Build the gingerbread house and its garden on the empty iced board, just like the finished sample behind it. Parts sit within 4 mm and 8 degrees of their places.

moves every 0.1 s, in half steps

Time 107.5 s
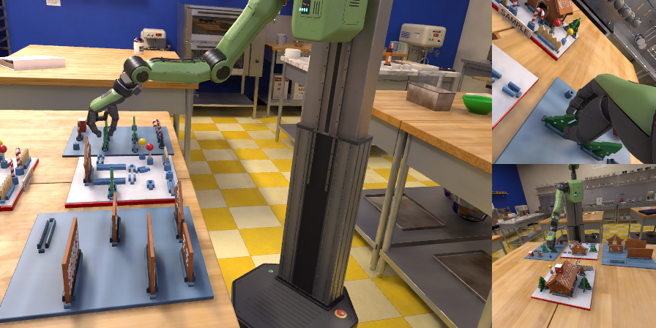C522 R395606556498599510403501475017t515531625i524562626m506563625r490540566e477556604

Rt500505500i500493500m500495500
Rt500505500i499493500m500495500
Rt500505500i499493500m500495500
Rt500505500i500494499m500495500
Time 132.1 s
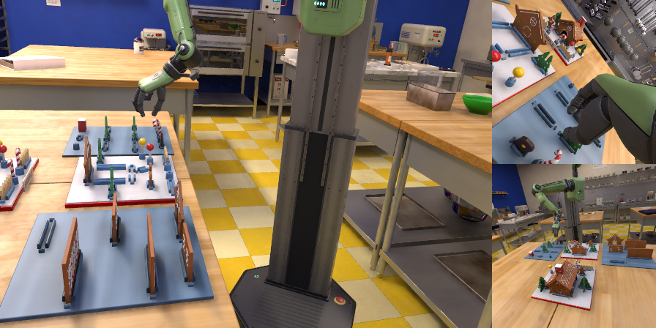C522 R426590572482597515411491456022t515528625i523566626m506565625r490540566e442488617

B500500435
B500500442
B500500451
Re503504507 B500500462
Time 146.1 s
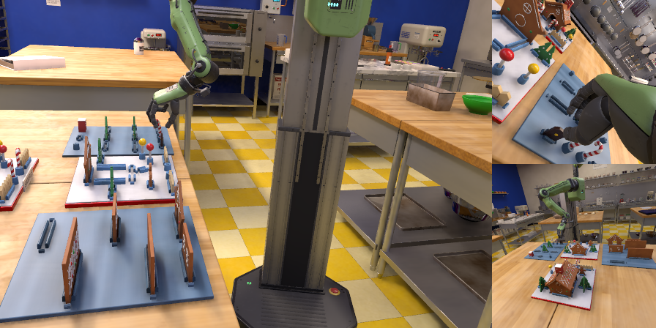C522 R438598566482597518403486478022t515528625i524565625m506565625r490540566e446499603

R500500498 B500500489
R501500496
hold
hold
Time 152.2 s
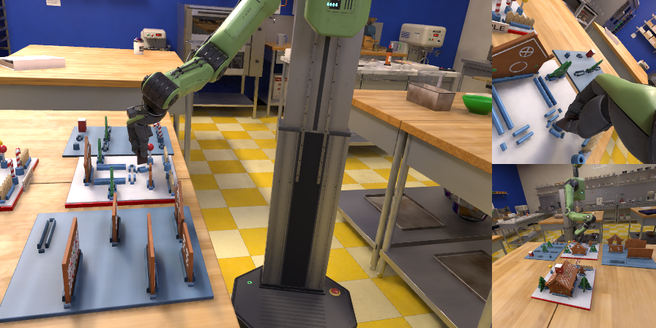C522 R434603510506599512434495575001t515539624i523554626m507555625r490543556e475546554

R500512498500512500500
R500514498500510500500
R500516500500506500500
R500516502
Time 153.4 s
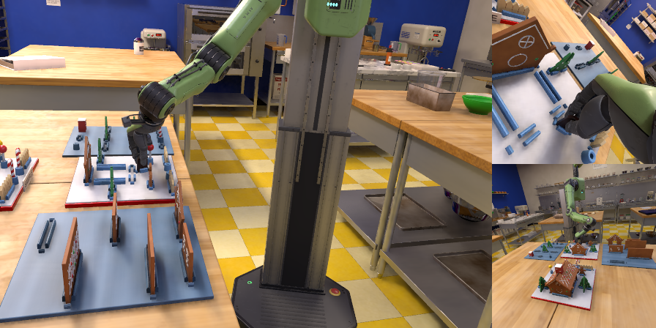C522 R434608510507599511439496579003t515537625i524555626m507555625r490543556e477546551

Rt500498500i500503500m500503500
Rt500497500i500504500m500504500
Rt500492500i500509500m500508500r500499502
Ri500509500r500499505
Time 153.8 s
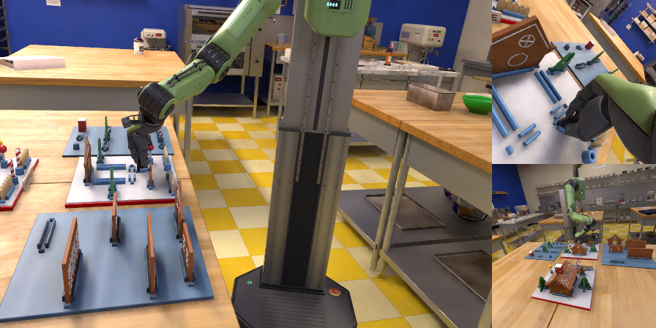C522 R434609510507599511439496579014t515532625i524561626m507562625r490542557e477546551

Ri500506499m500505500r500499506
Rr500499506
Rr500499505
Rr500499504
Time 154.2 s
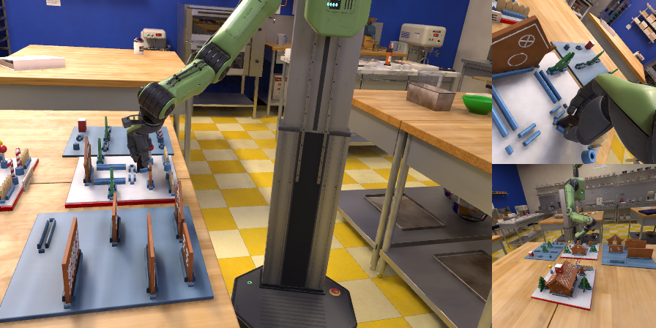C522 R434608510507599511439496579021t515529625i524565625m507565625r490541564e477546551

hold
R500490500
R500472498502500500500
R502464500499496504500
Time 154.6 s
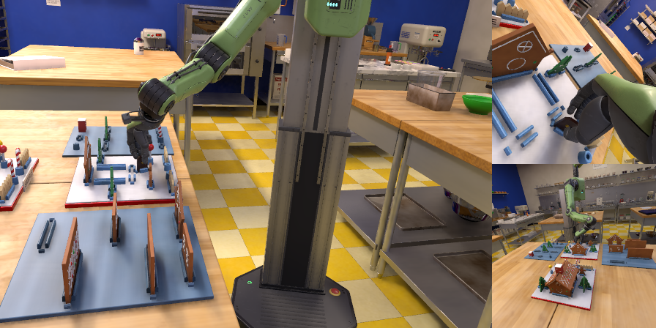C522 R434605510506599512439495579021t515529625i524565625m507565625r490540566e476546551

R502470500495488507500
R492472498492486509500
R478464489495492507500
R459456480492494509500
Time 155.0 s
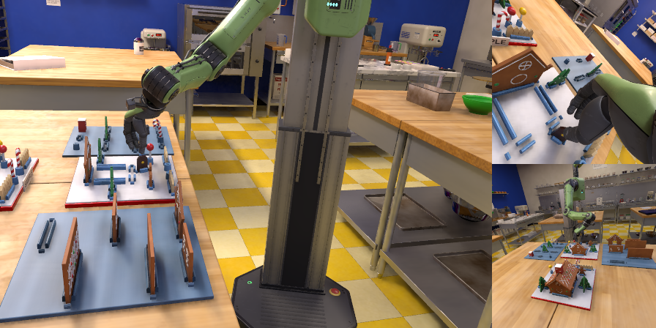C522 R431597509500600507434495575021t515529625i524565625m507565625r490540566e474546556

R439448468487490512500
R430442464485482515500
R427440465482478519500
R429448468479476522500
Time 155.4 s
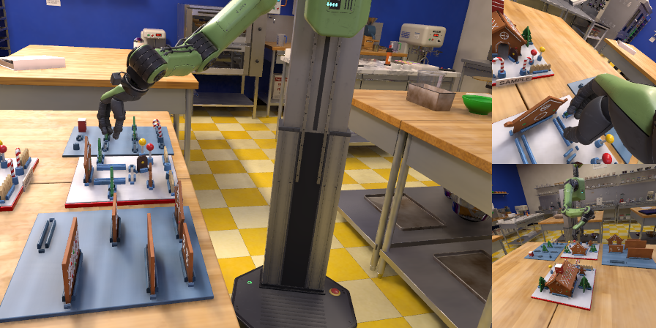C522 R415585501487599494425494566021t515529625i524565625m507565625r490540566e467540556

R429458468479474522500
R431478466480472520500
R433502467480472517500
R438522472481474513500
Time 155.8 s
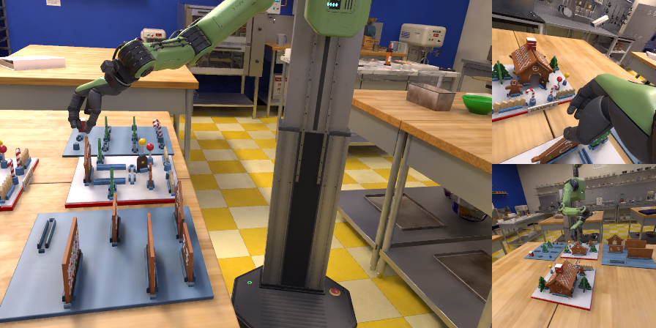C522 R400582493477594476414492550021t515529625i524565625m507565625r490540566e461536560

R443530477482474511500
R455532481484478507500
R468526488489484504500
R483516493493490503500
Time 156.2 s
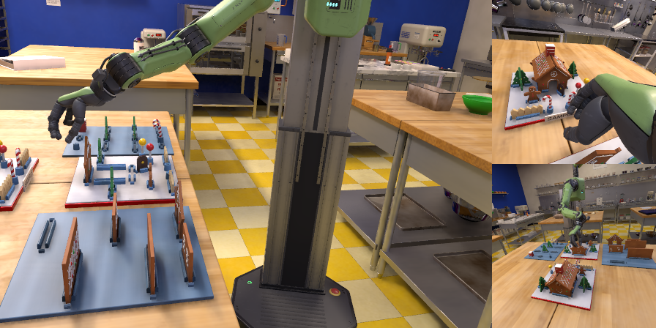C522 R391588489477591464408492538021t515529625i524565625m507565625r490540566e461535561

R494506499
hold
hold
hold
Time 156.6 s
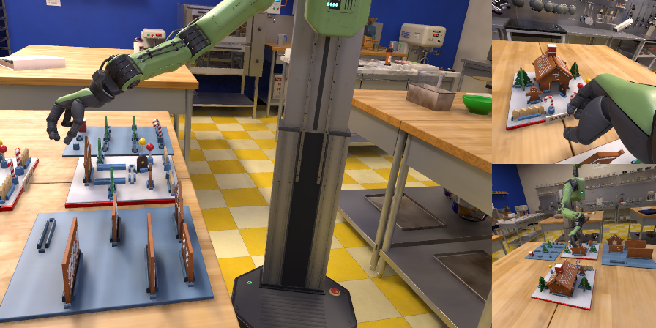C522 R390588489477590463407492537021t515529625i524565625m507565625r490540566e461535561

B500500503
B500500512
B500500526
R503500496 B500500540
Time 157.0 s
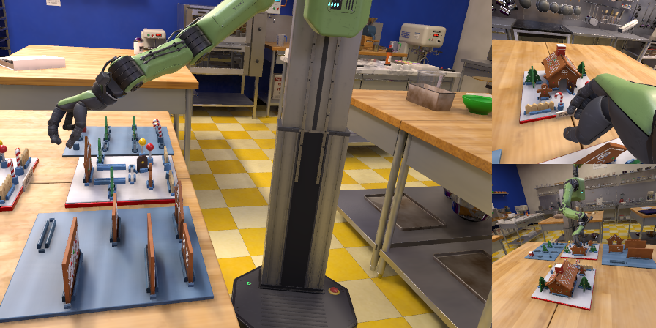C522 R395588480479590462406492532021t515529625i524565625m507565625r490540566e462535558

B500500552
R503498496500500500500 B500500561
R502498498 B500500568
R502498498 B500500573
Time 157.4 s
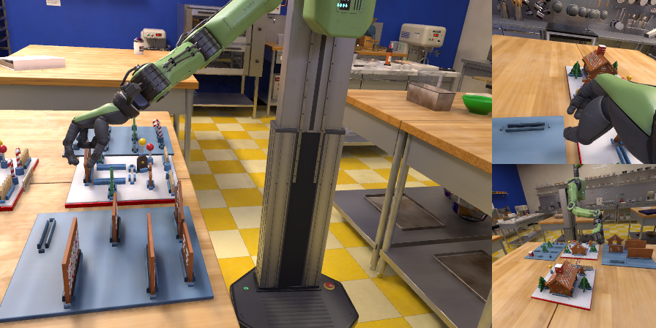C522 R420588449487590459401492514021t515529625i524565625m507565625r490540566e469535539

B500500575
B500500575
B500500572
B500500566
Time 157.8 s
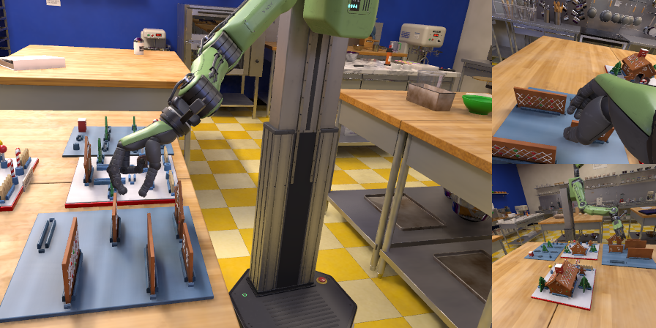C522 R454588420496590457401492492021t515529625i524565625m507565625r490540566e483535518

B500500558
B500500548
R498500502 B500500535
B500500522
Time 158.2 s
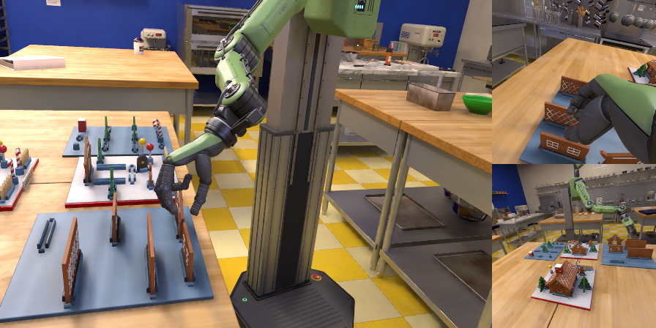C522 R478588406502590457403492479021t515529625i524565625m507565625r490540566e495535507

R498500502 B500500509
R497500504
R498500502
hold
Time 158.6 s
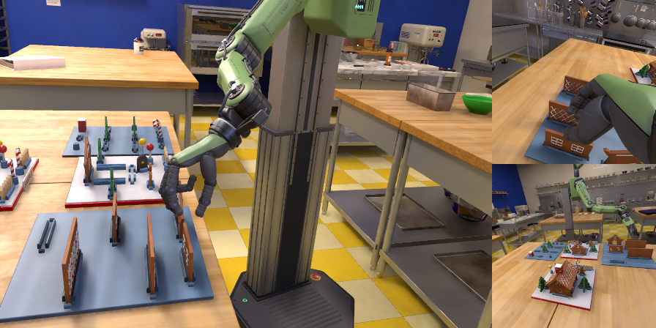C522 R478588406502590457403492478021t515529625i524565625m507565625r490540566e496535506

hold
hold
R500512500500500498500
R498530502501500496500
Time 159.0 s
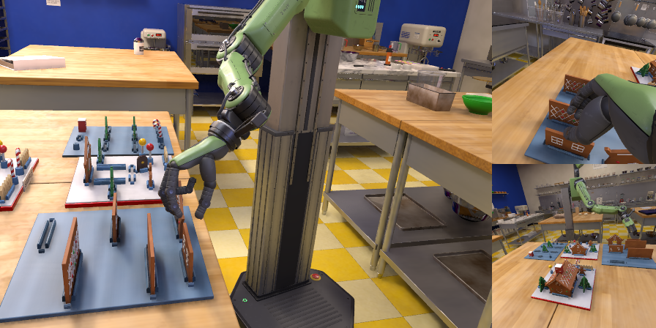C522 R478590406503590457403493478021t515529625i524565625m507565625r490540566e496535506

R497548504501498494500
R496558501502498492500
R498552502502498492500
R500540502501496494500
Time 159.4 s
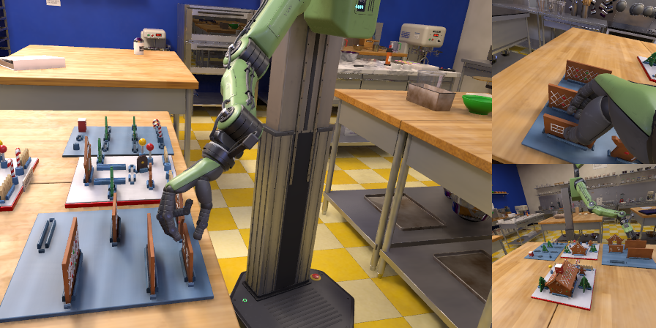C522 R478601406508590458403498477021t515529625i524565625m507565625r490540566e501537504

R500528500
R500520502502498498500
R500510500
R500502500
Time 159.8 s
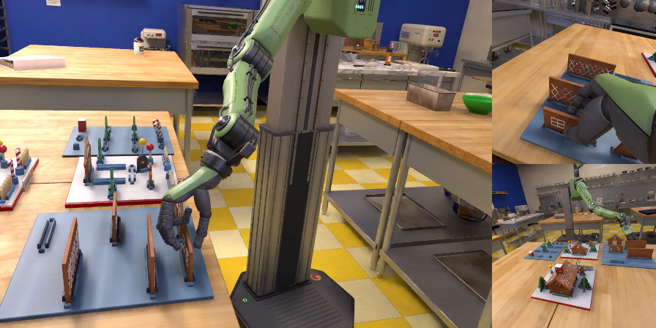C522 R478605406510591459403500475021t515529625i524565625m507565625r490540566e503538503

hold
hold
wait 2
Rt500507499i500496500m500495500
hold
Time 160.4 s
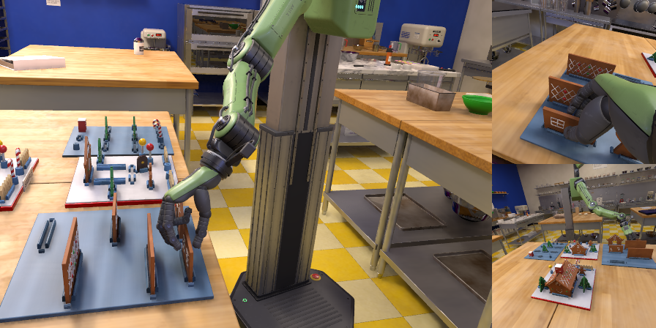C522 R478605406510591459403500475016t515532624i524563625m507563625r490540566e503538503

Rt500506500i500496500m500495500
Rt500504500i500496500m500495500
Rt500503500i500496500m500495500
Rt500504500i500496500m500495500
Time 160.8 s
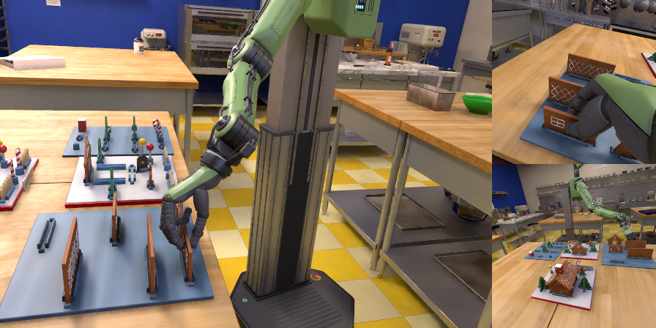C522 R478605406510591459403500475006t515537624i524558625m507557625r490540566e503538503

Rt500504500i500495500m500495500
Rt500499500i500495500m499499500
Ri500495500
Rt501506498i499499499m499496498
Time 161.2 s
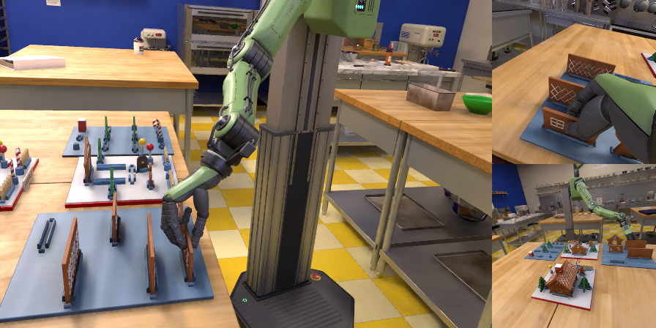C522 R478605407510591459403499475004t515535625i524554626m506555626r490540566e503538503

Rt502516495i499497498m500493497r500500498
Rt502523492i498494497m500490496r500500497
R500494500t502522492i498491497m499490495
R502486500500502502500t502520492i498491496m499489494r500500497
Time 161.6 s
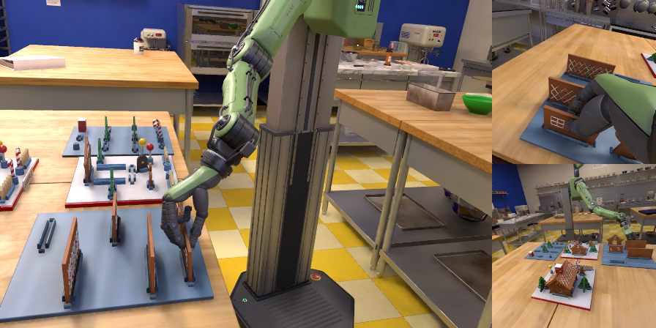C522 R478604407509591459403499476001t515539624i523555625m506555626r490540563e503538503

R502472500499504504500r500500497
R504460503499506504500
R502446509499510506500r500500497
R500430518498518508500
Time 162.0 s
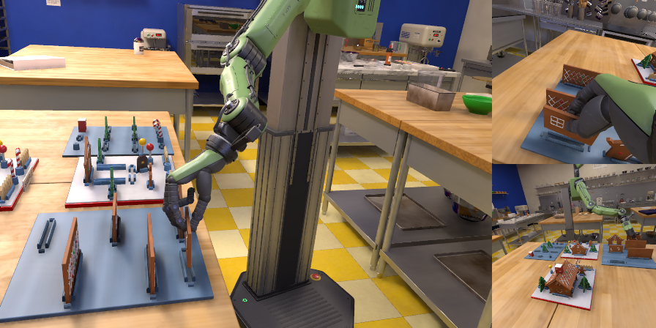C522 R478595408504591458402495482001t515539624i523555625m507554625r490540559e499537505

R497422526498524508500
R495428534497530506500m498489494r500501498
R492442541497532506500
R488456549495534505500
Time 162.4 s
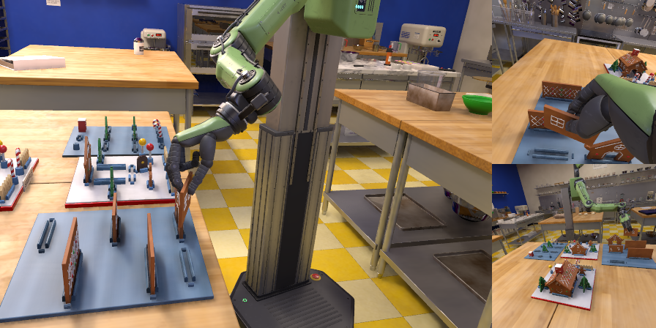C522 R476580416490590457401491503001t515539624i523555625m507554625r490541557e492534508

R488466553493536505500i498491497r500501499
R488470553493536505500
R487472555491534506500
R489472557488534508500t501519492r500501499
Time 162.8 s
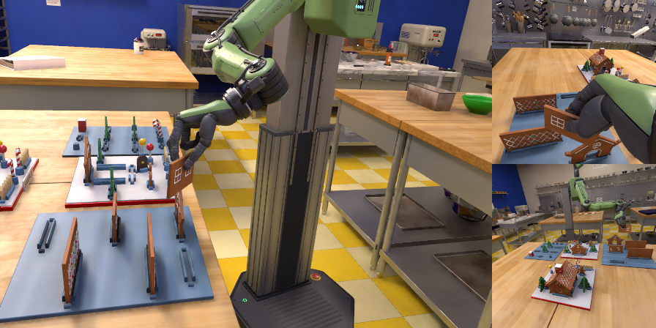C522 R473574427475586455405488529001t515539624i523556625m507554625r490542556e487532511

R488478559486534508500
R488484559486532508500
R488494559486530508500
R488506559484530507500
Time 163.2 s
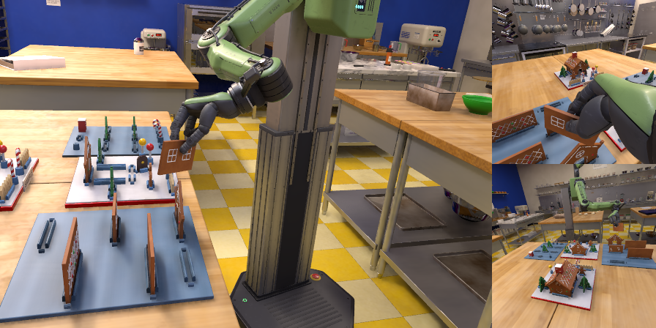C522 R470571440459579453415487552001t515539624i523555625m507554625r490543556e484531515

R490512551487526506500
R493514537491518504500
R496510522493510503500
R498504510
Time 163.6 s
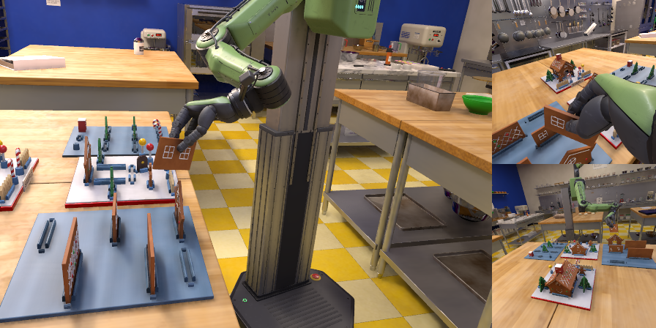C522 R468573447452574453422489562001t515539624i523555625m507554625r490543556e482532519

R500500502500502500500
hold
hold
hold
B500500499
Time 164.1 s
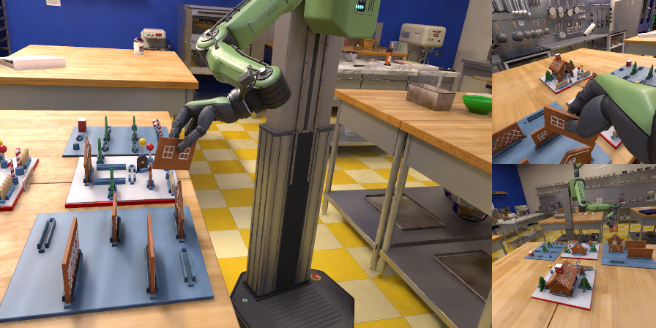C522 R468573447452574454423489563001t515539624i523555625m507554625r490543556e482533519

B500500491
B500500475
R500500502 B500500457
R497502504 B500500444
